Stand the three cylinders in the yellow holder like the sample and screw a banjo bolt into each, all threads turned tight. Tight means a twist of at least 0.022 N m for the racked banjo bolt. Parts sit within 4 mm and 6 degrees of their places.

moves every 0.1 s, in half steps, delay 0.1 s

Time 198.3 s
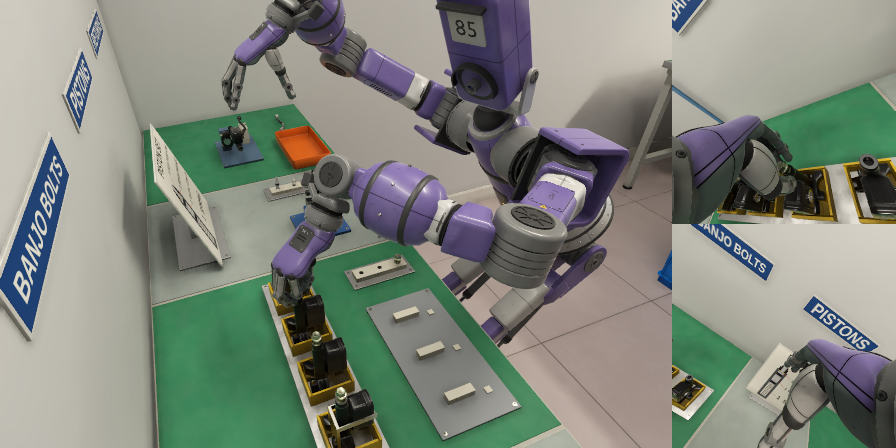C537 R459583462500600500406500465096t515488623i521606624m504606625r487607622e500581527 L476646390500600501563499578021t515471624i524435626m506435625r490460566e559605368

L498504502500378498500e421448591
L498500500500376498500e427438606
L500498498500386498500e436460604
L498494498498396498500
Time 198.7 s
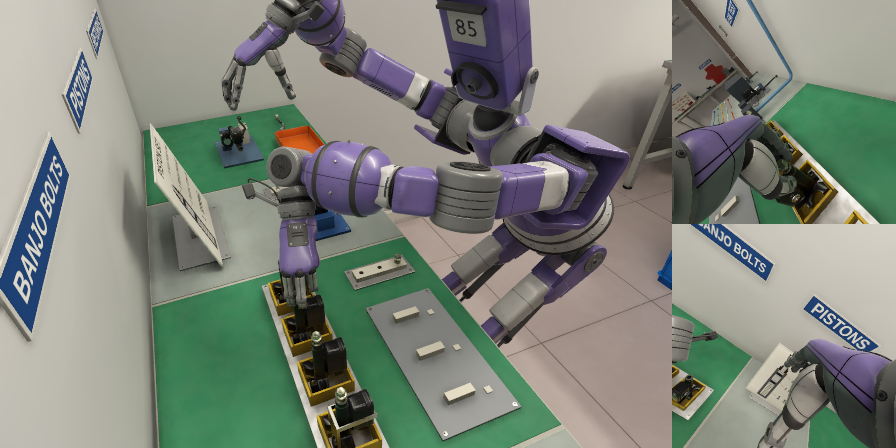C537 R459584462500600500406500465096t515488623i521606624m504606625r487607622e500581527 L476646390500600501478499598021t515471624i524435626m506435625r490460566e543596386

L500498500498410498500e447514591
L500502502500444500500
L498496500500478502500
hold
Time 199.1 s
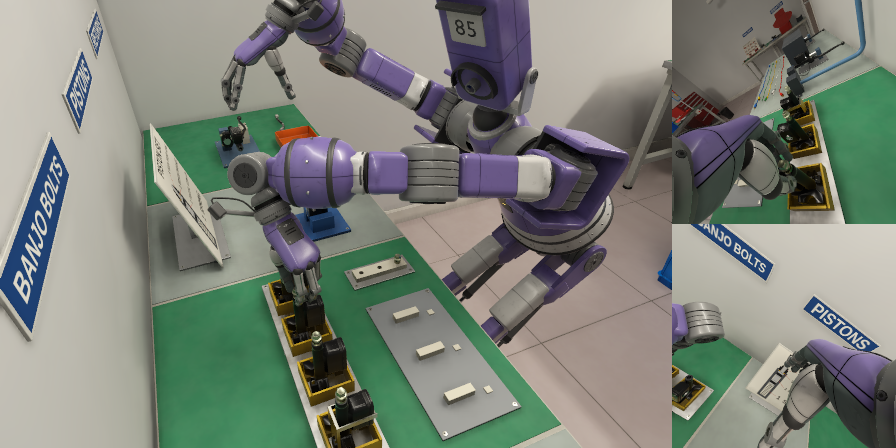C537 R459583462500600500406500465096t515488623i521606624m504606625r487607622e500581527 L476646390500600500431500573021t515471624i524435626m506435625r490460566e533596404

hold
L500500500498504500500t500499500i500504499m500502500
L500500500500506500500t500496500i500506499m500505500
L500500500500506500500i500506500
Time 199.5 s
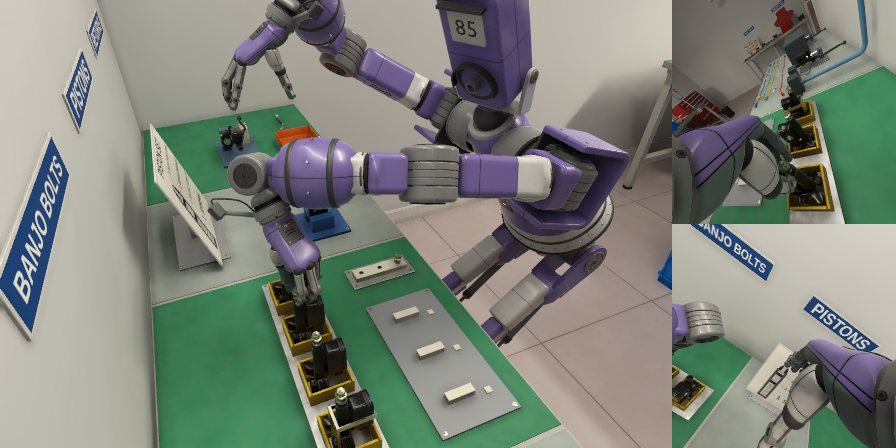C537 R459583462500600500406500465096t515488623i521606624m504606625r487607622e500581527 L476646390500600500432500573019t515470624i524437625m506436625r490460566e533597404

L500500500500506500500t500496500i500504500m500505500
L500500500500506500500t500497500i499500500m500505500
L500500500500514500500t500497500m500505500
L500500502500546500500t500497500m500503500e528464470
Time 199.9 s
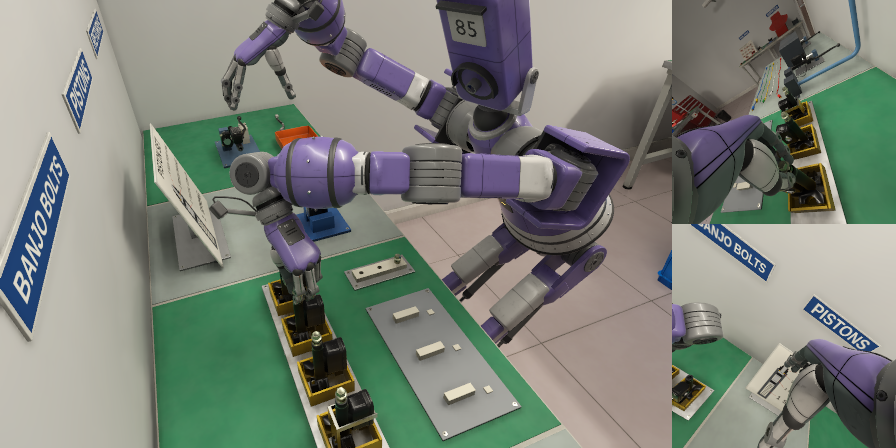C537 R459583462500600500406500465096t515488623i521606624m504606625r487607622e500581527 L476646390500600500436500577010t515466624i524440625m506442626r490460566e533596403

L500500502500580500500t500496500m500500499
L500500500500602500500t499500500i500501500m500502499
L500500500502614500500t500495498i500504499m500504498
L502502502502616500500t501490496i499507497m500507497r500500497e577498407
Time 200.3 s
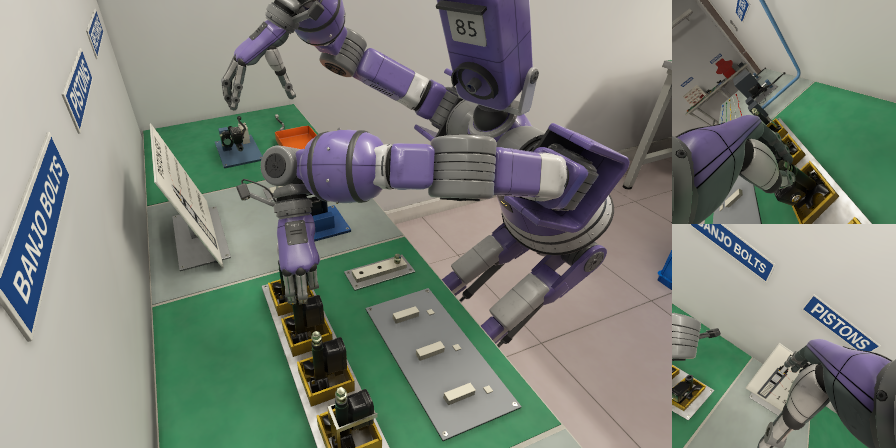C537 R459583462500600500406500465096t515488623i521606624m504606625r487607622e500581527 L476646390500600500491500600009t515464624i524439626m506442625r490460566e542588393

L502500504502620502500t501487495i499508497m500507497e582524401
L502500502502618502500i499507498r500500497
L504502500500618500500m500504498r500500497
L502502500500612500500i498508497m500502499e570532444
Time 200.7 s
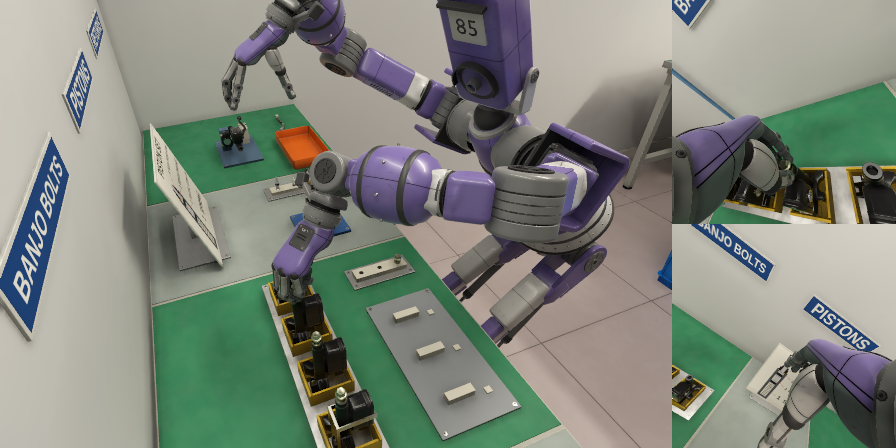C537 R459583461500600500406500465096t515488623i521606624m504606625r487607622e500581527 L477646390500600500571500570004t516462623i524439625m506447624r490460562e559590373

L502502498502608500500i498510497r500500497
L502502498502600500500
L500502498500598500500t502490497m500499502r500499497
L500502498500596500500
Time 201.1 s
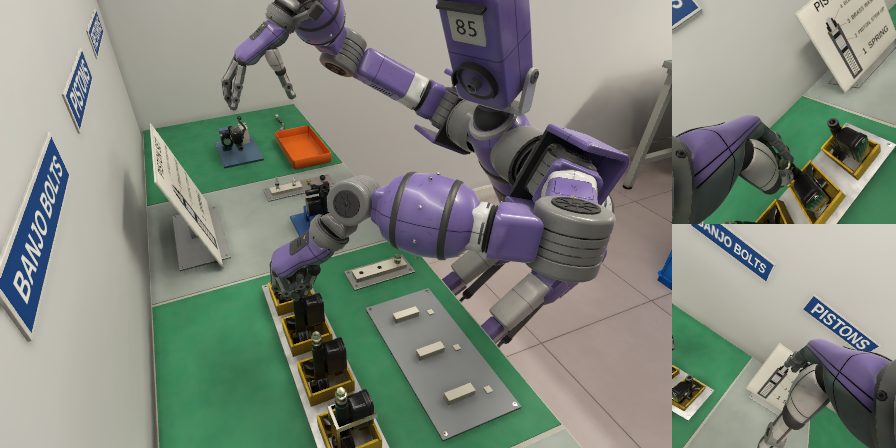C537 R459583462500600500406500465096t515488623i521606624m504606625r487607622e500581527 L477645390500600500600500500002t515461623i525439626m506449623r490460559e571598363

L498502498500596500500e474556498
L498502498500600500500t503489496i497511496r500499499e449568514
L500504500502590500500
L500504502502550500500
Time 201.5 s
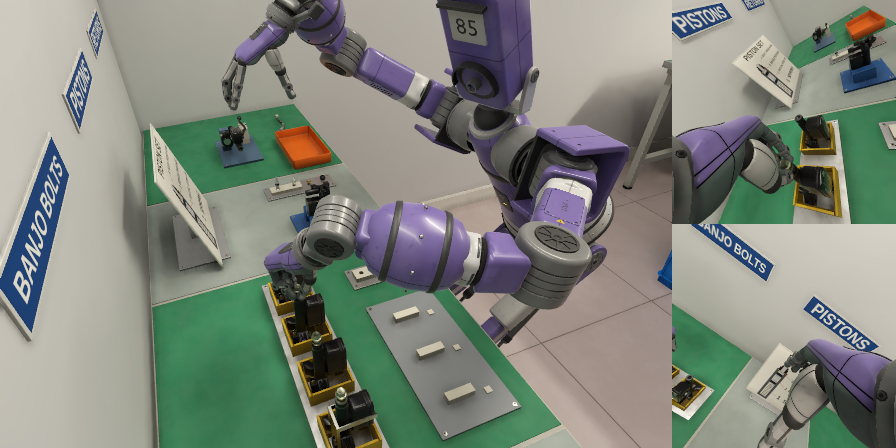C537 R459583461500600500406500465096t515488623i521606624m504606625r487607622e500581528 L477645389500600500575500434002t515461623i524439626m506449624r490459557e566609363

L502502502500516500500i498512496r500499499
hold
L500504500
hold
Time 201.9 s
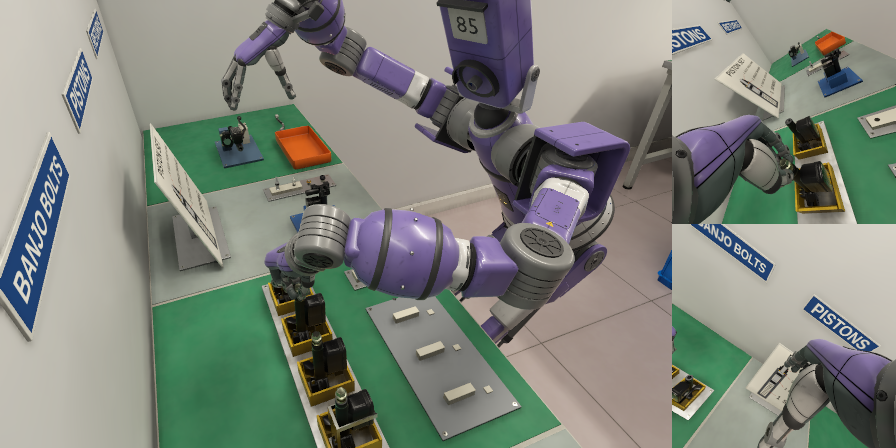C537 R459583462500600500406500465096t515488623i521606624m504606625r487607622e500580528 L477645389500600501566501425002t515461623i524439626m506449623r490458556e562612365

Lt501493498i499508498
L500502500498496500500t500499500i500501500m500499500
L500502500498494500500t500501500i500499500
L500502502500494498500t500501500i499498500m500498500
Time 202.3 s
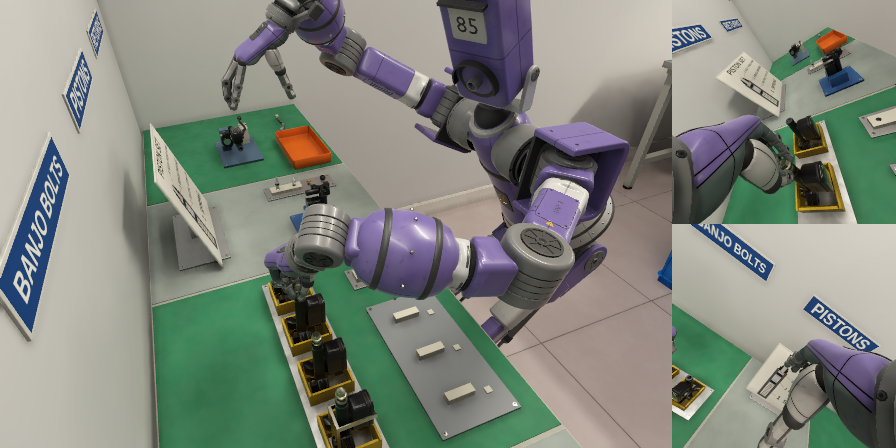C537 R459583462500600500406500465096t515488623i521606624m504606625r487607622e500580528 L477645389499600500567501426003t515462624i525439626m506449623r490457556e562612365

L500502502500494498500t500502499i499498499m500497500
L500502500500494500500t500502500i500497500m500496501
L500502500500478500500t501507500i500495500m500488502r500501503
L500502502500442500500i500497500m501485503r500501505
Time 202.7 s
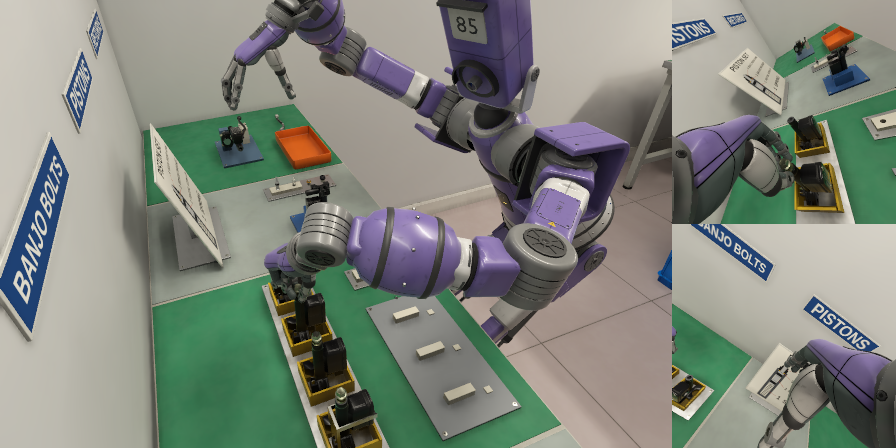C537 R459583462500600500406500465096t515488623i521606624m504606625r487607622e500580528 L477646389500600500571500430008t515465623i524436626m506448622r490458556e563612365

L502500502500414500500t500505501i500500499m501483503r500501505
L502500504500402500500i500502500m501485504r500501506
L500498502500400500500t500501501m500497501r500501505
L498500502500396500500m500503500r500501504
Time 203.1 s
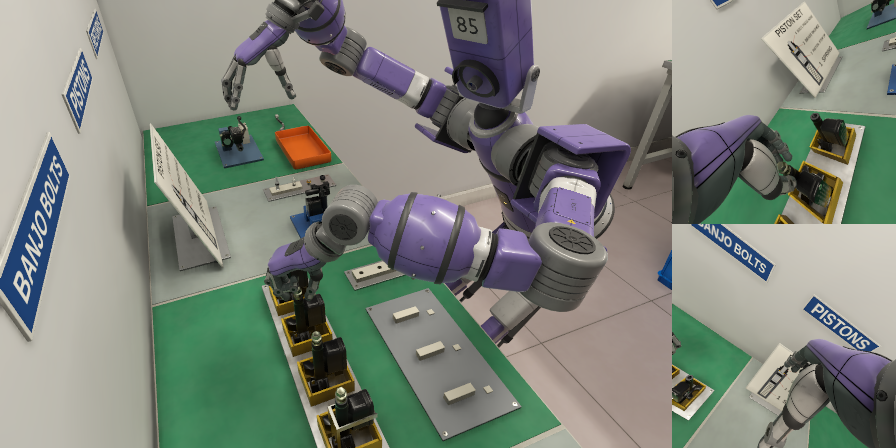C537 R459583462500600500406500465096t515488623i521606624m504606625r487607622e500580528 L477646390501600500599499483024t515471624i524435625m507430626r490459563e570609361

L496500502500390500500m500505499
L496498502500384500500
L496498502500382500500m500502500
L496498500498380500500e419474563
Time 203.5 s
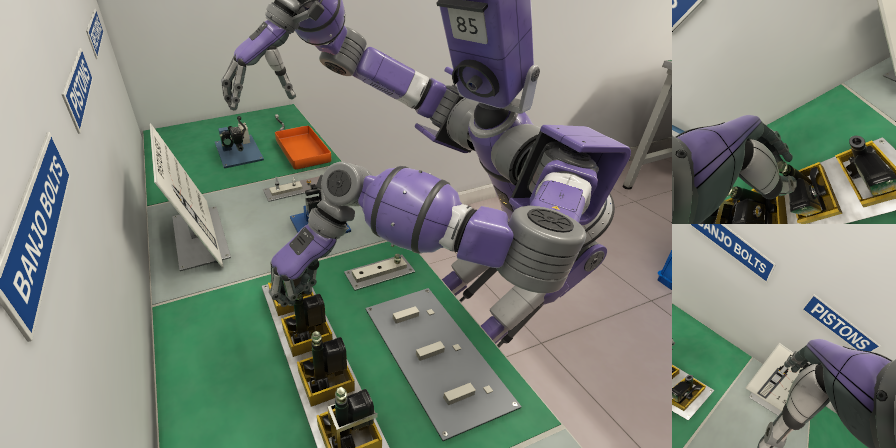C537 R459583462500600500406500465096t515488623i521606624m504606625r487607622e500580528 L477646390501600501586499552022t515471625i524435626m506434625r490460566e564604365

L498500500498378498500
L500500502500378498500e419466587
L500502504500378496500e424450605
L500498500498384498500e433456608
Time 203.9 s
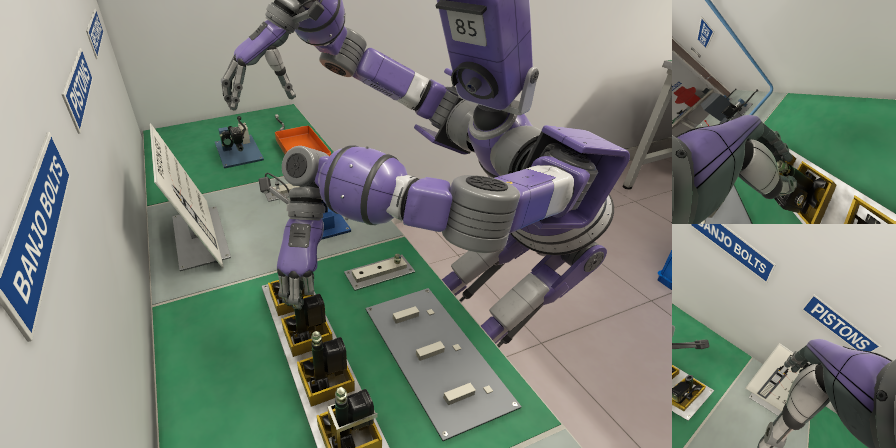C537 R459583461500600500406500465096t515488623i521606624m504606625r487607622e500581527 L476646390500600501504499600021t515471625i524435626m506435626r490460566e547599380

L498496500498394500500
L498498498500404500500e445516591
L500504500500438498500
L498496500498474500500
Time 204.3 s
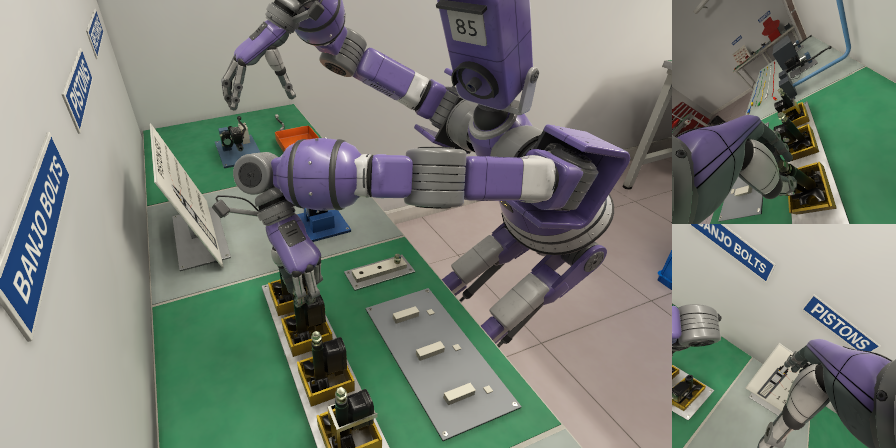C537 R459583462500600500406500465096t515488623i521606624m504606625r487607622e500581527 L476646390500600501440500580021t515471625i524435626m506435626r490460566e534596401

hold
hold
L500500500500504500500t500498500i500503500m500502500
L500500500500506500500t500495500i500506500m500506500
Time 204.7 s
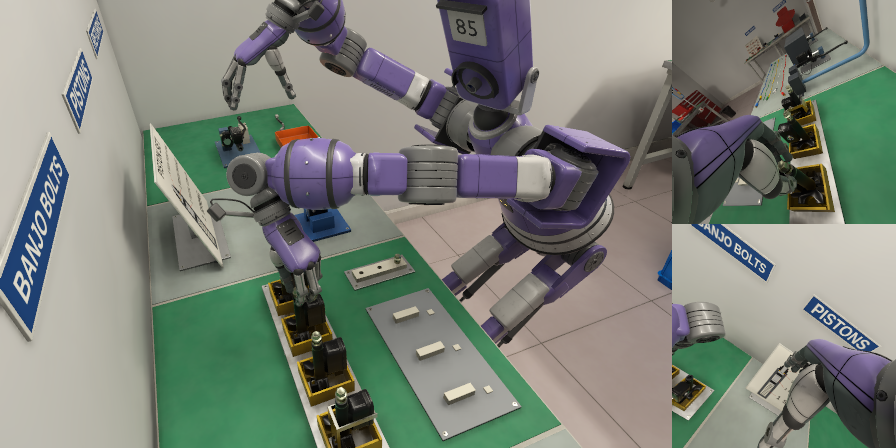C537 R459583461500600500406500465096t515488623i521606624m504606625r487607622e500581527 L476646390500600500431500572021t515471625i524435626m506435625r490460566e532597405

L500500500500506500500t500495500i500507500
L500500500500506500500t500495500i500507500m500506500
L500500500500506500500t500495500i500502500m500506500
L500502500500514500500t500495500i499500499m500506500e511484491
